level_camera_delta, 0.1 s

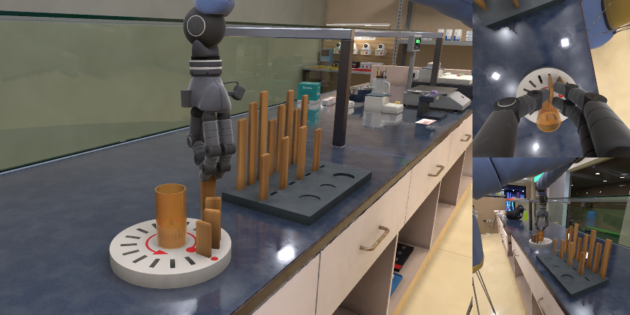R -50 256 801, 3 100 -5, 53 -5 -85, 3, tips 0 -14 177, 15 12 178, -15 11 178. Base. Camera 423, 0 28 96, 100 -2 0

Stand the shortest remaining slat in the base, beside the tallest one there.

R500507500500500501497t500512495i500492497m500490496 B500500500
